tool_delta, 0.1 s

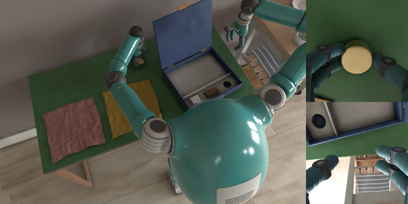R 388 930 791, 0 100 0, -31 0 95, 50, tips 0 -34 145, 12 33 147, -12 33 146. L -102 1123 831, 1 100 0, 71 -1 70, 34, tips 0 27 146, 12 -24 146, -12 -25 146. Base. Camera 1151, -2 90 45, 100 2 0

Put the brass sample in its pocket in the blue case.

R499500500t500500500i500500500m500500500 L500500499500500500483t500467485i500523491m500524491 B500500500
